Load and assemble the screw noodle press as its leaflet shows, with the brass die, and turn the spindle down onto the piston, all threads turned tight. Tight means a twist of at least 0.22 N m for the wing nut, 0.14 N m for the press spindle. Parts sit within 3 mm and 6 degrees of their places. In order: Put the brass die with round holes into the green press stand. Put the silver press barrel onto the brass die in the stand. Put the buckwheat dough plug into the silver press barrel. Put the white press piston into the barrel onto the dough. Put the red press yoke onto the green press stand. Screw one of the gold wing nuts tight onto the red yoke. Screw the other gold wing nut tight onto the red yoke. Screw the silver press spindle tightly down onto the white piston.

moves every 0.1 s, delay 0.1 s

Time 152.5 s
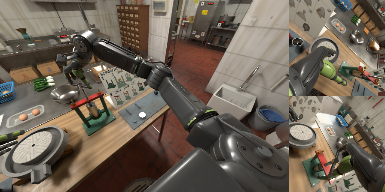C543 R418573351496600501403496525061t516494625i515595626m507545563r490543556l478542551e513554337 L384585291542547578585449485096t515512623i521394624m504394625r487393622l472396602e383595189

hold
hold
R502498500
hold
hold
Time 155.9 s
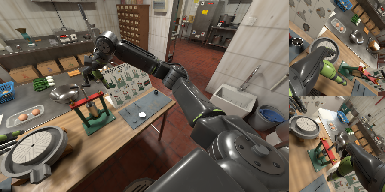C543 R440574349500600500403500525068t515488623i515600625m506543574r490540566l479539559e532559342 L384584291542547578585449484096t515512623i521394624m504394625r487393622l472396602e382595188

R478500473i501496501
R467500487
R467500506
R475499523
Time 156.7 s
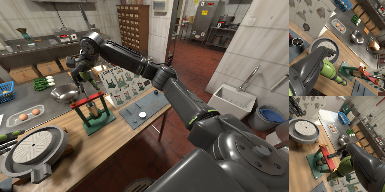C543 R428575354501600500403501524067t515488623i516595626m506543574r490540566l479539559e523557340 L384585291542547578585449485096t515512623i521394624m504394625r487393622l472396602e383595189

R535500491i499499500
R527500474
R509499465
R492500465
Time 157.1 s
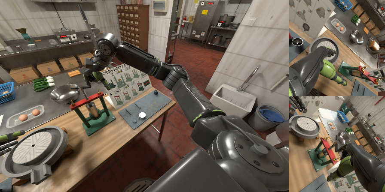C543 R440576348500600500403500524067t515488623i515595626m506543574r490540566l479539559e532560342 L384585291542547578585449485096t515512623i521394624m504394625r487393622l472396602e382596188

R475500476
R466500491
R468500510
R477500525i500502500
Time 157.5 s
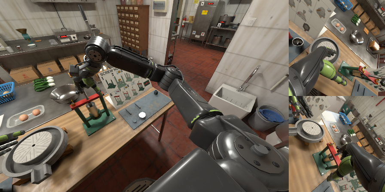C543 R429577341501600500403501524066t515488623i515594626m506543574r490540566l479539559e520558340 L384585291542547578585449485096t515512623i521394624m504394625r487393622l472396602e383596189

R496499533
R514499534
R529499523i499502499
R537500507e532504507
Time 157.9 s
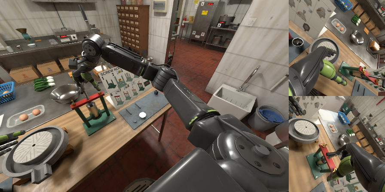C543 R429577354500600500403501524067t515488623i516597626m506543574r490540566l479539559e523559340 L384585291542547578585449485096t515512623i521394624m504394625r487393622l472396602e383595189

R534500487e531503506
R524499472
R506500465
R488499466i500498501
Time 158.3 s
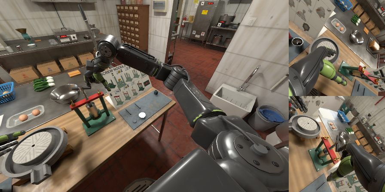C543 R440577349500600500403500524068t515488623i515598625m506543574r490540566l479539559e532560342 L384585291542547578585449485096t515512623i521394624m504394625r487393622l472396602e382596188

R472501478i501498501
R466500493i501498501
R471499507
R482499515
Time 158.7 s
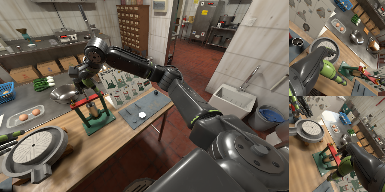C543 R430577340500600500403500524066t515488623i515594627m506543574r490540566l479539559e523559340 L384585291542547578585449485096t515512623i521394624m504394625r487393622l472396602e383595189

R492499517i500503499
R498499516
R501499514i498505499
R502499512i497506498
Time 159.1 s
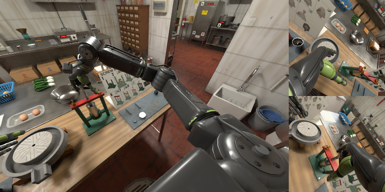C543 R424578347501600500403501523065t515488623i519592627m506543574r490540566l479539559e517558339 L384585291542547578585449484096t515512623i521394624m504394625r487393622l472396602e383595189

R502499510i497507498
Ri497507498
Ri496508498
Ri494509498
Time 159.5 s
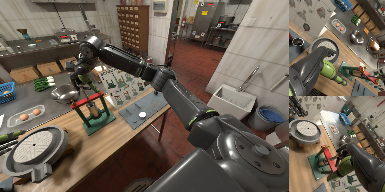C543 R424578349501600500402501522065t515488623i520592627m506543574r490540566l479539559e517558340 L384585292542547578585449484096t515512623i521394624m504394625r487393622l472396602e383596190

hold
Ri493508497
Ri492508497
hold
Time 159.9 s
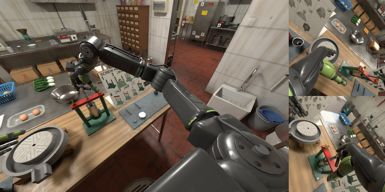C543 R424578348500600500402501522065t515488623i520593627m506543574r490540566l479539559e517558340 L384585292542547578585449484096t515512623i521394624m504394625r487393622l472396602e383596190

Ri492509497
Ri491508497
Ri490508497
hold
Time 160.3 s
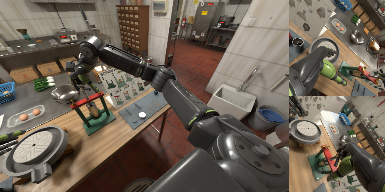C543 R424578348501600499402501522066t515488623i517594626m506543574r490540566l479539559e517558340 L384585292542547578585449484096t515512623i521394624m504394625r487393622l472396602e383596190

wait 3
Ri492508497
hold
hold
Ri492508496
Ri492509496
hold
hold
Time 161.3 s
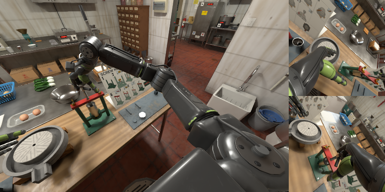C543 R424578348501600499402501521066t515488623i515594626m506543574r490540566l479539559e517558340 L384585292542547578585449484096t515512623i521394624m504394625r487393622l472396602e383596190

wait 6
Ri492508497
hold
hold
hold
R503497504
R503495500
R504489497
R507482494i495507497
R517478493i497505498
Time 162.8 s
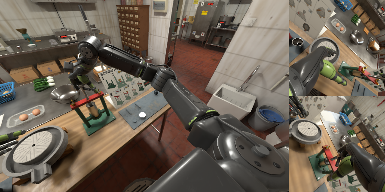C543 R425576346501600499403501523069t515488623i512600625m506543574r490540566l479539559e518557339 L384585291542547578585449485096t515512623i521394624m504394625r487393622l472396602e383595189

R529479492i500502500
R541485489i503502500e532496508
R550490488i504502500
R553493488i504502500
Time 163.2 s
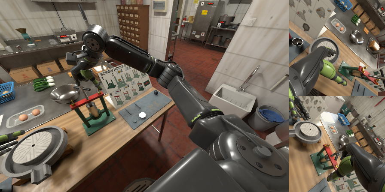C543 R438568342500600500403500524071t515488623i512604624m506543574r490540566l479539559e531555342 L384585291542547578585449484096t515512623i521394624m504394625r487393622l472396602e383595189

R550494489
R539496492
R526498494
R512499497
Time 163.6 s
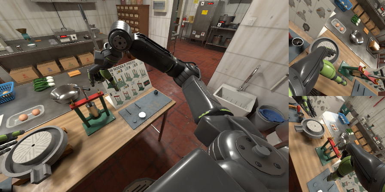C543 R456566338499600501403499525072t515488623i515606623m506543574r490540566l479539559e545556343 L384584291542547578585449485096t515512623i521394624m504394625r487393622l472396602e382595189

R504499498
R501499499
hold
hold
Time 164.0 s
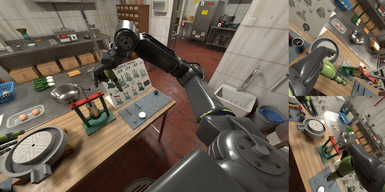C543 R458566338500600500403500524072t515488623i515606624m506543574r490540566l479539559e546556343 L384585291542547578585449485096t515512623i521394624m504394625r487393622l472396602e383595189

hold
hold
hold
hold
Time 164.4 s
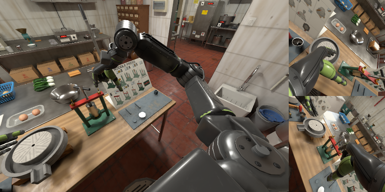C543 R458566338500600500403500524072t515488623i515606624m506543574r490540566l479539559e546556343 L384584291542547578585449485096t515512623i521394624m504394625r487393622l472396602e382595189

hold
hold
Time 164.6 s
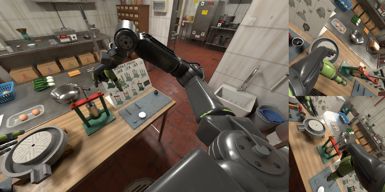C543 R458566338500600500403500524072t515488623i515606624m506543574r490540566l479539559e546556343 L384585291542547578585449485096t515512623i521394624m504394625r487393622l472396602e382595189

hold
hold
hold
hold
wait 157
done
